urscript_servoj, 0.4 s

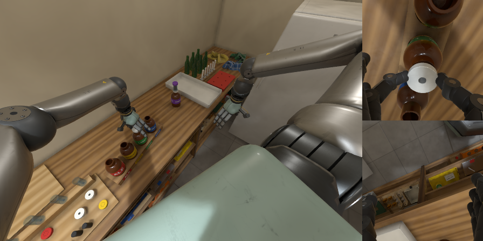R joints -13 111 -14 117 -57 5 29, 361 -503 1097, 0 -1 -100, 0 100 -1, 126, tips 0 -75 145, 23 74 147, 0 74 147, -23 74 147. L joints 90 -6 -115 51 -70 15 11, 613 -26 1044, 0 0 -100, 76 65 0, 33, tips 0 26 144, 23 -78 145, 0 -24 146, -23 -83 143. Torso joints 939. Base. Camera 120 -43 1659, 52 -32 -79, -52 -85 0
servoj([-0.2276, 1.9333, -0.2450, 2.0503, -0.9900, 0.0923, 0.5077]) # right
rq_move(0) # right
set_thumb([0.000, -0.075, 0.145]) # right
set_index([0.023, 0.074, 0.147]) # right
set_middle([0.000, 0.074, 0.147]) # right
set_ring([-0.023, 0.074, 0.147]) # right
servoj([1.5669, -0.1133, -2.0081, 0.8945, -1.2153, 0.2602, 0.1899]) # left
rq_move(189) # left
set_thumb([0.000, 0.026, 0.144]) # left
set_index([0.023, -0.078, 0.145]) # left
set_middle([0.000, -0.024, 0.146]) # left
set_ring([-0.023, -0.083, 0.143]) # left
set_torso([0.939])
set_base([0.000, 0.000, 0.0000])

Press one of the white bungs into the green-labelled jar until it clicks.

servoj([-0.2290, 1.9331, -0.2434, 2.0495, -0.9903, 0.0926, 0.5076]) # right
servoj([1.5468, -0.1227, -2.0198, 0.8698, -1.2008, 0.2575, 0.1810]) # left
rq_move(218) # left
set_thumb([0.000, -0.016, 0.120]) # left
set_middle([0.000, 0.035, 0.099]) # left
set_ring([-0.023, -0.089, 0.140]) # left
set_base([0.000, 0.000, -0.0001])
